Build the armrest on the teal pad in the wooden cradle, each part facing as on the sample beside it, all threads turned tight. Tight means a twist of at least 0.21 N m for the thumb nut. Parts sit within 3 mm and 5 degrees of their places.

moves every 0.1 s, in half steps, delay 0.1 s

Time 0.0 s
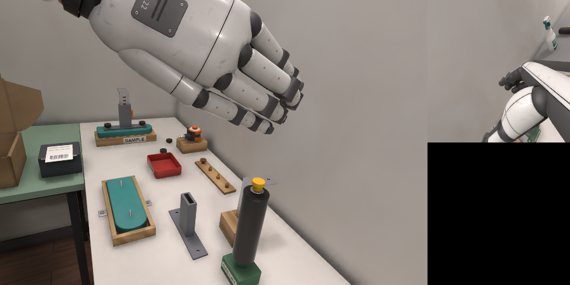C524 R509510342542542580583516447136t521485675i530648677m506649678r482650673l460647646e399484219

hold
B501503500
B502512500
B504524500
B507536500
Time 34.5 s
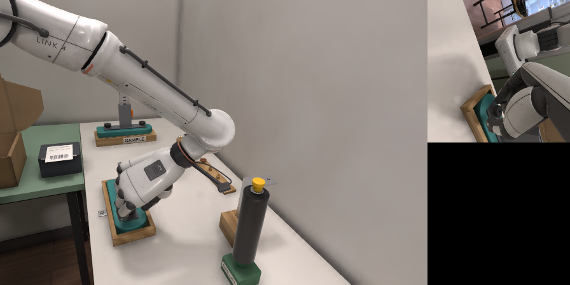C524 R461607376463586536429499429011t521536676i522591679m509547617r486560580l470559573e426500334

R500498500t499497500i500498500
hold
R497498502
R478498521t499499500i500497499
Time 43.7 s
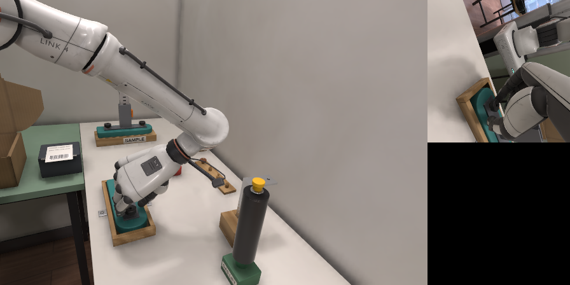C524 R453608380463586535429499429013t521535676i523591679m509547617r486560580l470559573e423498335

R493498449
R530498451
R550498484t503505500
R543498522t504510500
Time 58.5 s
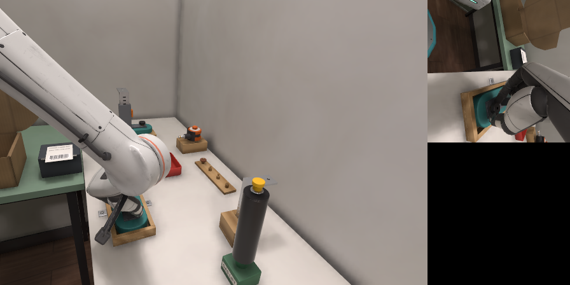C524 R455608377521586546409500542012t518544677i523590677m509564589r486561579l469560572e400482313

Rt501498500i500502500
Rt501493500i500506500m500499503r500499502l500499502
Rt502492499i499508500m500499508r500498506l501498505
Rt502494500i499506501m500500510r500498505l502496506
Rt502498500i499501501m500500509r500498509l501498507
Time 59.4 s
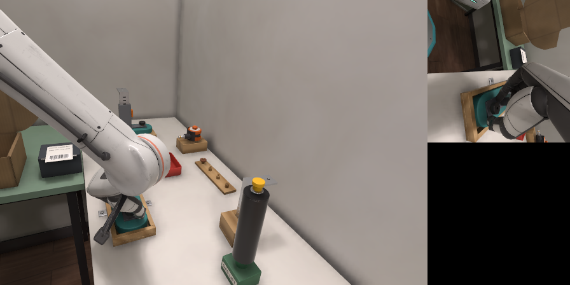C524 R455608377521586546409500542021t521536677i521596678m509561604r486558591l469556580e400482313

Rr500500503l501500502
Rr500499502l500500503
Rr500499502
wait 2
R500500500
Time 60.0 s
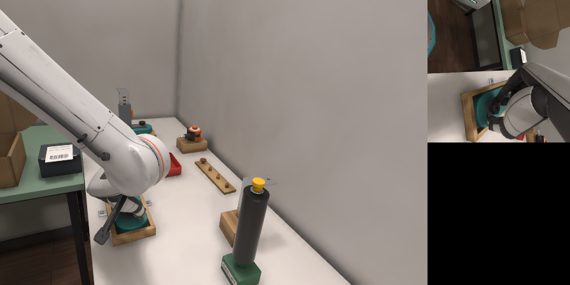C524 R455608377521586547409499542021t521536677i522596678m509561605r486557594l469556584e400482313

R501500502
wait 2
R500500500499496498500
R502500499500478500500
R504500499500458500500
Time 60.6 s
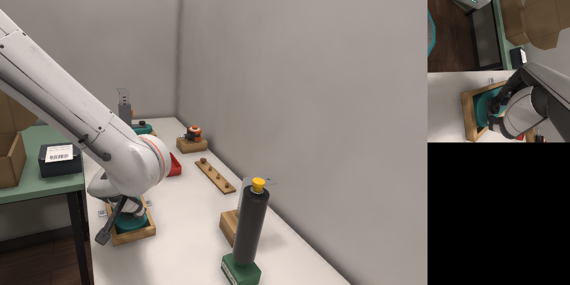C524 R455608378520586548408500539021t521536677i522596678m509561605r486557594l469556584e403483314

R509500499500448500500
R509500499498446501500
R507500500498446501500
R506500501497446499500
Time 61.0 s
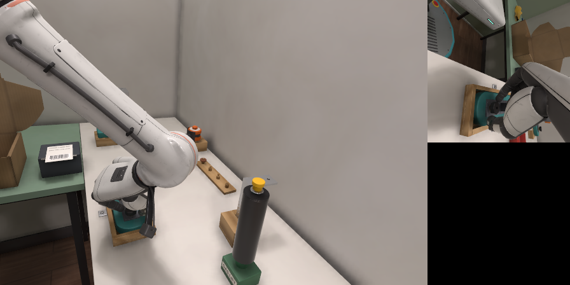C524 R456608378501586552400500502021t521536677i522596678m509561605r486557594l469556584e414488319

R507500500499446498500
R507500503500444500500
R507502503498444501500
R507502503498446501500
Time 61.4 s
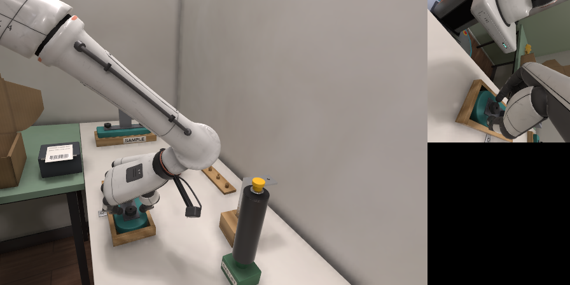C524 R456608378480585548407500462021t521536677i522596678m509561605r486557594l469556584e421494327

R505500504499446498500
R505500504499450498500
R501500502498468501500
R500500500
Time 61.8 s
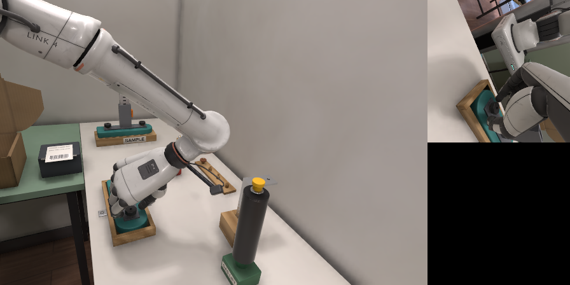C524 R457608378464586537428500431021t521536677i522596678m509561605r486557594l469556584e425499334

hold
hold
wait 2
R498498497
hold
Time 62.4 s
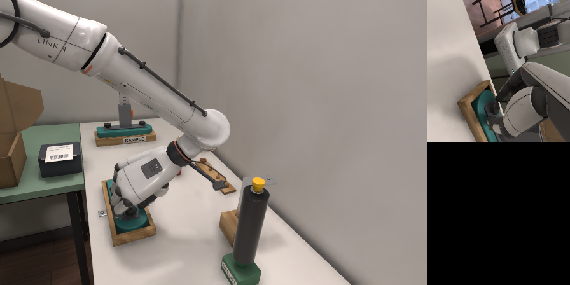C524 R457608378463586536429499429021t521536677i522596678m509561605r486557594l469556584e425499334

hold
hold
R500500500t500503500i500498500
Rt500505500i500495500
hold
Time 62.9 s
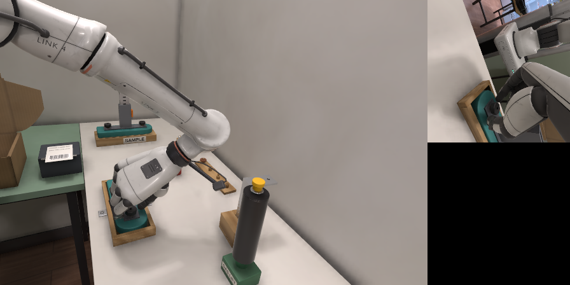C524 R457608378463586536429499430018t521539677i522595678m509561605r486557594l469556584e425499334

Rt500504500i500495500
Rt500504500i500495500
Rt500504500i500495500
Rt500504500i499500500
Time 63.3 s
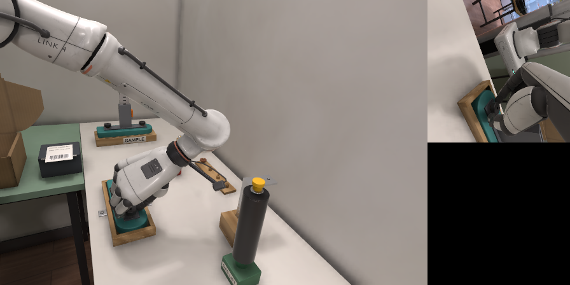C524 R457608378463586536429499430011t522543677i522590679m509561606r486557594l469556584e425499334

R497500499502502499500t500505499i501493498m500501499r500500499
R496500498501518497500t501516495i503481494m500500496r500500496l501500497
R494498494500538500500t502527490i505471489m500499495l501501496
R494498494500548500500t503529489i505469488m500500495r500500496
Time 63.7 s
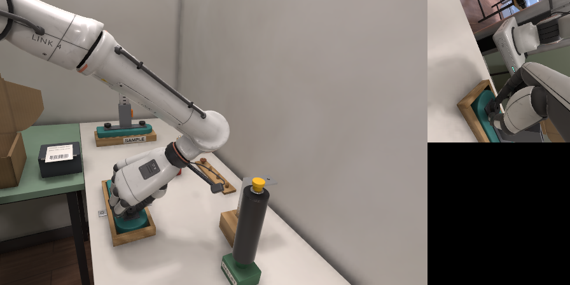C524 R456608378469586541420500440009t521544676i522588678m509562602r486557591l470556582e424497331

R495498496500550500500t504530489i505471489m500500495r500500496l501501496
R495496496502552499500m500500495r500500496
R495494496502550499500t509531489m500500496r500500496l501501497
R496496498502550499500i503473490m500500496r500501496l500501497
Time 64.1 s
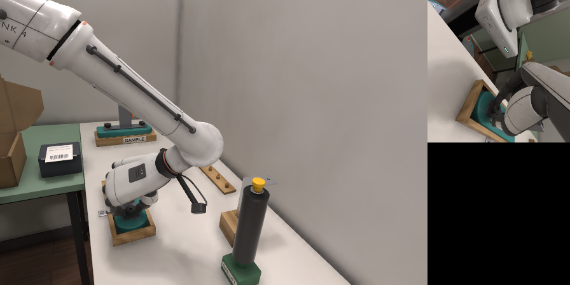C524 R456608377486586548404499473008t516544676i524586677m509562596r486557587l470557578e419492324

R496496501502546499500m500500496r500501496l500501497
R498496501503536498500t513531489m500500496r500501496l500501497
R501496502503522498500t515532489i504474491m500501496r499501496l500501497
R502496503503512498500
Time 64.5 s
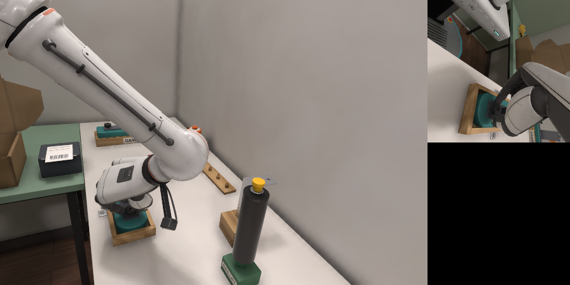C524 R455608377497586550400498497009t514544676i523586677m510562592r486558582l469559574e414488320

hold
R504498502502504496500t516532489m500501498r500502499l500500499
hold
Rt512525492i501481493m500501499
R503498501t504509498i500493498m500500501r500499500
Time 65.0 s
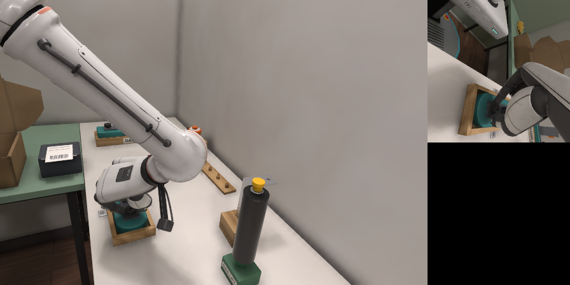C524 R455608377498586550400498498010t515543676i524586677m510564589r486560580l469559572e414488319

R503496501t500499500i500501500m500499501l500500501
R504492499t500499500m500499501
R503488498t500498500i500502500
R501480494t500498500i500501500
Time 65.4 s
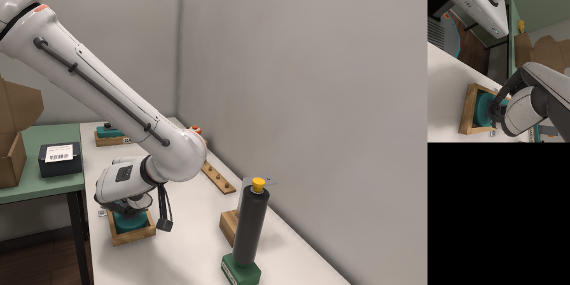C524 R456607377499586551400499500013t515542676i524589678m510563590r486559580l468559573e413487319

R501470490t501494500i500504500m500499503r500499502l501499502
R502458484501494497500t504490500i499512500m500499508
R503454486501484497500t505490500i498512500m499499509r500499508l501497505
R508462497501466494500t504494500m499500509l502496506
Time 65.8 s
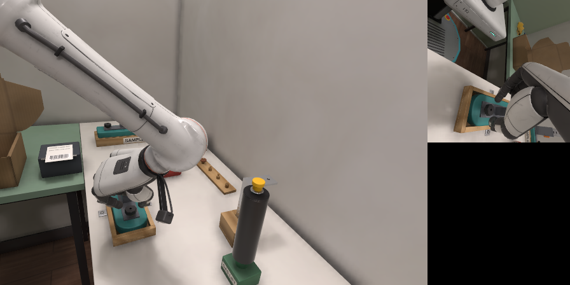C524 R456599374498586551400501495026t518533676i523599678m509562597r486557583l469558575e409485317

R513478508501450490500t503498500m499500508
R515488516500444488500m500500503r500500503l501498504
R516488521498442489500i499500500m500500503r500500503
R514490525498442489500r500500503l500500502
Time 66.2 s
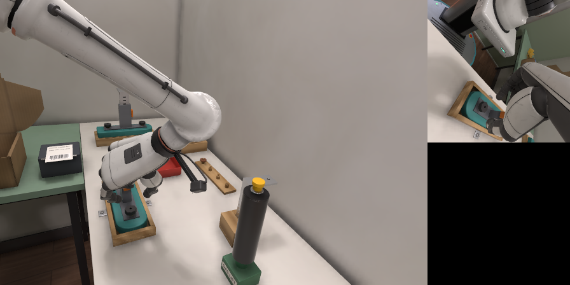C524 R459595377485586549410509457030t521531676i522602678m509561603r486557590l470554582e413488323

R513494527500442488500m500501502r500500503l500501502
R511494528500442488500r500500503
R511494531498442489500l500501502
R509496535498444489500m500500501
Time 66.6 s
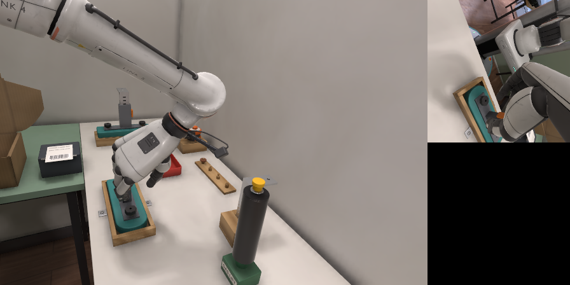C524 R461594383473588539438515423030t521531676i521603678m509562605r486557593l470555584e416492331

R507498536498444489500
R506496539499444491500
R506496542499442491500
R502498544496444491500
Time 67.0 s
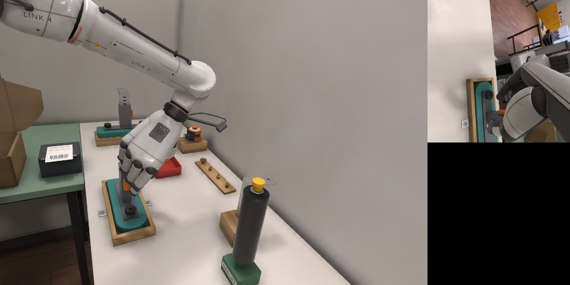C524 R462593391465590524477517404030t521531676i521603678m509562605r486557594l470555584e416496341

R499500546496444491500
R497500550497444492500
R496500553497444492500
R493502555496444491500
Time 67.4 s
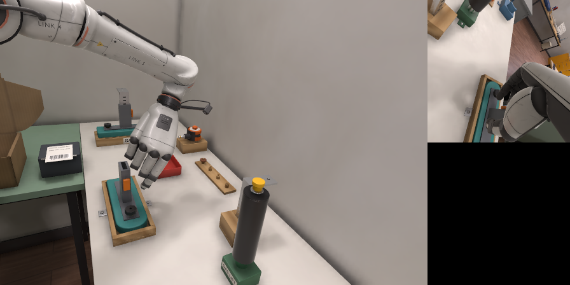C524 R462593401463593505520514403030t521531676i521603678m509562605r486557594l470555584e413500350

R490502557495444492500
R487502561495444492500
R486504562495444492500
R484504560494444494500
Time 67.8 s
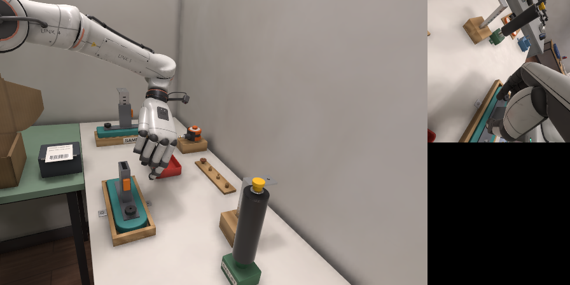C524 R460594413470594486559507420030t521531676i521603678m509562605r486557594l470555584e407503358

R484504563494444494500
R484504563493444493500
R481506565493444493500
R481506565493444493500
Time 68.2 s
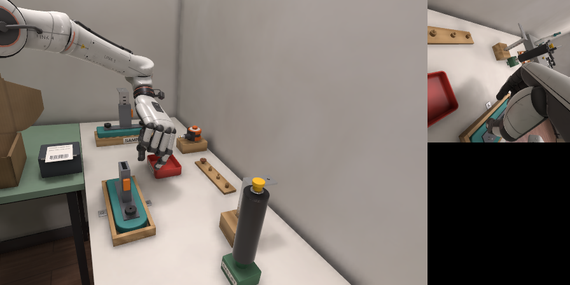C524 R457595426483594469588499452030t521531676i521603678m509562605r486557594l470555584e400506365

R479506566493444493500
R478506565494446494500
R478506565494446494500
R479508564493444493500
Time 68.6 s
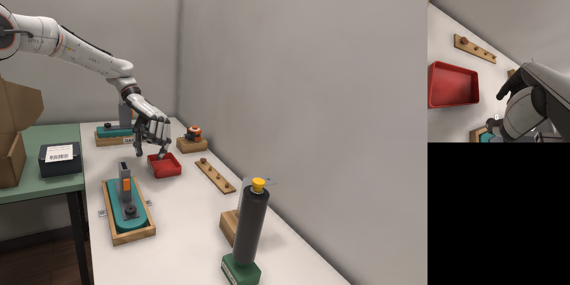C524 R453597441503591459599493492030t521531676i521603678m509562605r486557594l470555584e393508369

R478510565491444494500
R478510565491444494500
R479508564491444494500
R479508564491444494500
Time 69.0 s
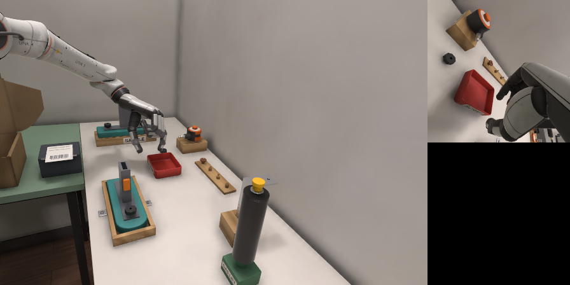C524 R449598455526586456593490534030t521531676i521603678m509562605r486557594l470555584e388509371

R481510563491444494500
R482512560492444495500
R481512558492442495500
R484512556491444494500
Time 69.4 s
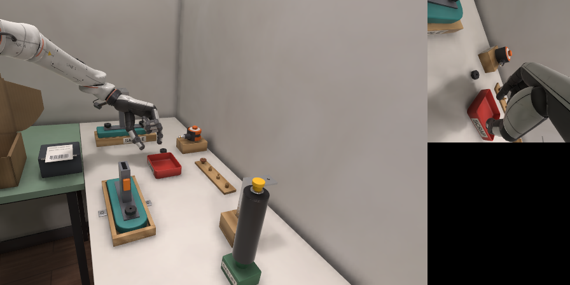C524 R446601469547580463570491570030t521531676i521603678m509562605r486557594l470555585e385509371

R486512555491444494500
R488514551490444495500
R490516547490444495500
R495518544492444495500
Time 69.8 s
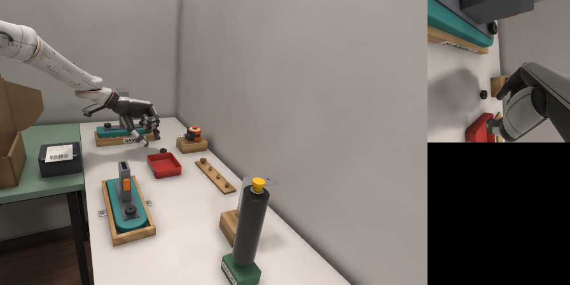C524 R444604482564574479535497594030t521531676i521603678m509562605r486557594l470555585e385508371

R499520539492446495500
R511524521496464498500
R520524506499484503500
R517516496502496503500
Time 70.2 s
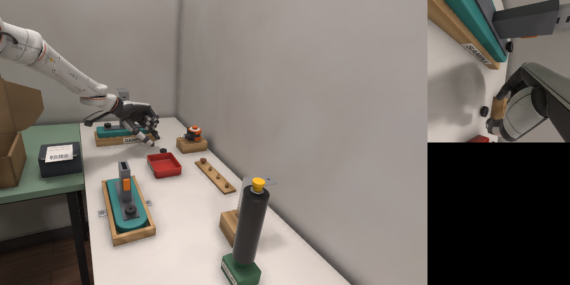C524 R446609489570571493509501600030t521531676i521603678m509562605r486557594l470555585e388509371

hold
hold
hold
hold
hold
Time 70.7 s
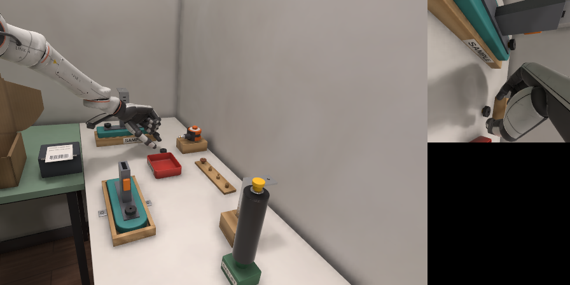C524 R447609489569572494509500600030t521531676i521603678m509562605r486557594l470555585e388508370

hold
R502496496
hold
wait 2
R512512497500488500500t500505500i500495500
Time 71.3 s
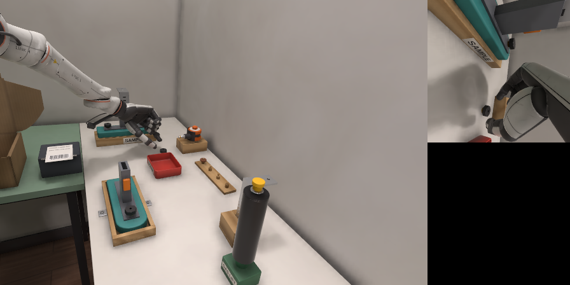C524 R447609489569572494509500600030t521531676i521603678m509562605r486557594l470555585e388508370

R526526495500478500500
R531532492501478502500i500495500
R527528494501482502500t500504500i500495500
R521522496501488502500i500495500
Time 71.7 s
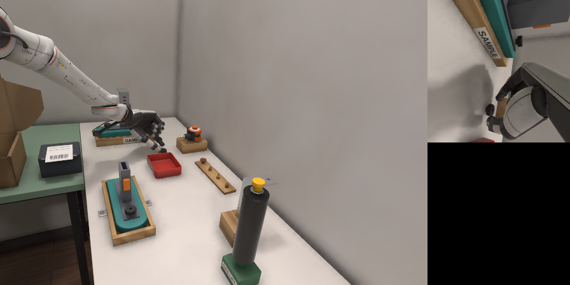C524 R453615489570572504494501600022t521536676i522598678m509562605r486557594l470555585e393508369

R514514496t500504500i500495500
R509508496t500504500i500495500
R506502498t500504500i500495500
Rt500504500i500495500
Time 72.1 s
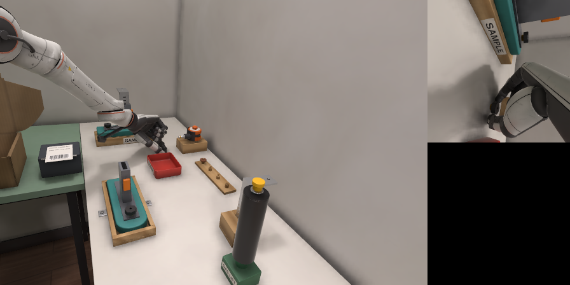C524 R455618489569572506491500600015t521541677i522592678m509562605r486557594l470555585e395509370

Rt500504500i500494500
R501500497t500504500i500494500
Rt500500499i500497499
Rt500506498i501493497m500500498r500500498l501500499
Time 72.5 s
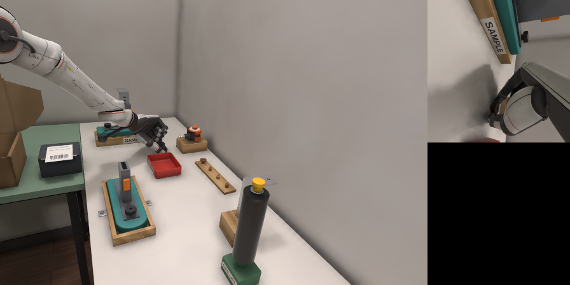C524 R455618489569572506491500600011t521542677i522589679m509562605r486557594l470555585e395510370

Rt501512497i502488496m500499495r500500496l501501496
R501498497t501516496i502486496m500499495
R501492497t502515496m500500495r500500496l501501496
R501484497i502486496m500500495r500500496l501501496
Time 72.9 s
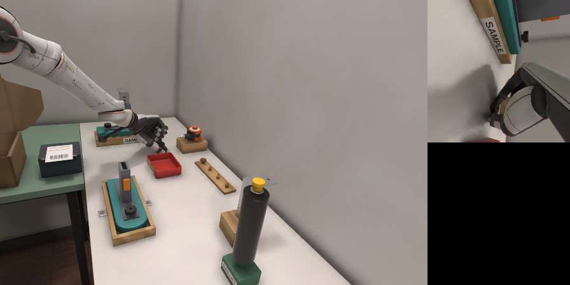C524 R455618489569572506491500600009t521544676i522587678m509561601r486557590l470556581e395509370

R498464497t501510498i501491498r500500496
R496448491t501506499i501494499m500500496r499501496l500501497
R487438465502506499500i501493498m500500496r499501496l500500497
R478440438502514499500i501494498m500500496r499501496l500501497
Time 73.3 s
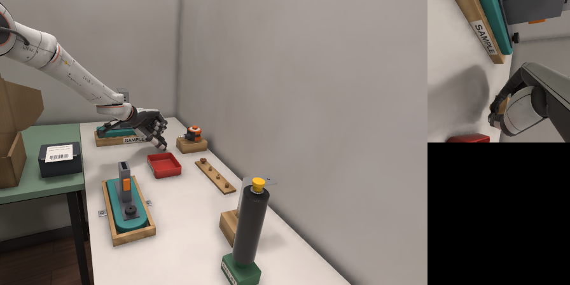C524 R454609486569572505493500600010t521543676i522587678m509562595r486557585l470558576e393504365

R472446418500520500500t501507498i501493498m500500496r500501497l500501497
R475456411498520501500t501509498i501492498m500501496r500501497
R476466405497520499500t501511497i501491497r500502498l500501498
R478472404497522499500t501512497i501489497m500502498
